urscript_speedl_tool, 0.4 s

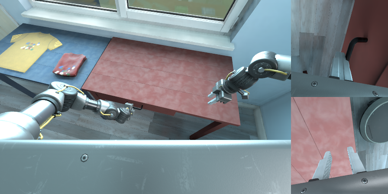R 372 602 314, -16 99 4, -24 0 -97, 36. L -106 828 349, 14 83 54, 21 -56 81, 0. Base. Head 0 61. Camera 1514, 0 88 48, 100 0 0

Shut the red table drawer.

speedl(in_tool([0.000, 0.000, 0.000, 0.00, 0.00, 0.00]), a=5) # right
rq_move(172) # right
speedl(in_tool([0.009, 0.015, -0.190, 0.37, -0.01, 0.00]), a=5) # left
rq_move(211) # left
set_base([0.001, 0.000, -0.001])
set_head([0.00, 0.00])
